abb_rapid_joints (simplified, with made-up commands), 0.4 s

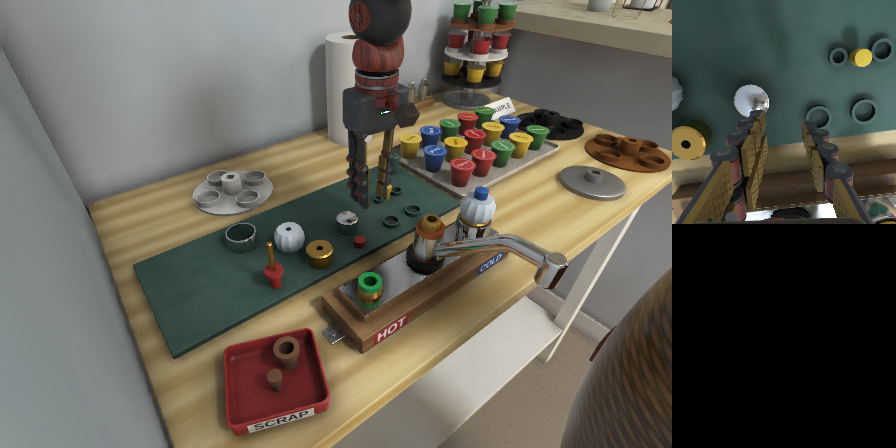R joints -7 22 36 88 0 33 13, 594 67 99, 0 0 -100, -12 -99 0, 34. Torso joints 414. Camera 174 451 471, 63 -46 -62, -60 -80 -2
MoveAbsJ [-6.6,22.4,36.1,87.7,0.3,33.5,13.1], v10, fine, tool0;
g_MoveTo 34.1;
Set_torso [414.2];

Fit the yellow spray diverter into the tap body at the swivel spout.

MoveAbsJ [1.2,27.4,33.5,81.6,0.0,37.2,1.5], v300, fine, tool0;
